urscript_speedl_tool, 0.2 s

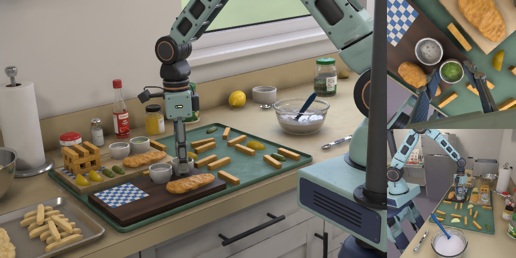R -57 488 1220, 0 100 0, -10 0 100, 59. Base. Camera 541, -2 32 95, 100 6 0

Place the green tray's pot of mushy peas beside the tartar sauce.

speedl(in_tool([0.000, 0.000, 0.000, 0.00, 0.00, 0.00]), a=5)
rq_move(137)
set_base([0.000, 0.000, 0.00])
